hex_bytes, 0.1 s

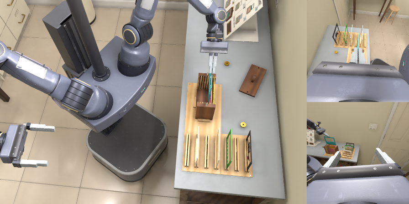R -378 855 333, 98 21 0, 4 -16 -99, 110. L 184 1068 738, -9 61 -79, -99 0 11, 2. Base. Camera 2169, -5 87 48, 100 6 0

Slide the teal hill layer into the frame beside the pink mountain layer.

8008028038008008000007AA7F8821800800800FFF800800800
